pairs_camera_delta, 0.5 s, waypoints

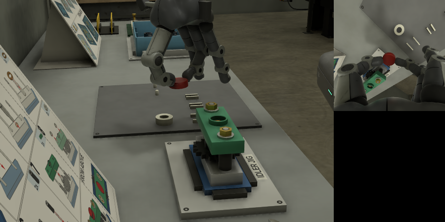R 22 -55 875, -1 95 32, 69 -22 69, 28, tips 0 -28 158, 30 95 176, 0 24 160, -30 103 173. Camera 1231, -2 -94 -35

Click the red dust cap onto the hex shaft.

position x=+43 y=+22 z=-112 rotation rx=-0.9 ry=+3.3 rz=+1.8 grip=-14 thumb thumb_x=+0 thumb_y=+5 thumb_z=-2 index index_x=+0 index_y=+0 index_z=+0 middle middle_x=+0 middle_y=-6 middle_z=-3 ring ring_x=+0 ring_y=+0 ring_z=+0
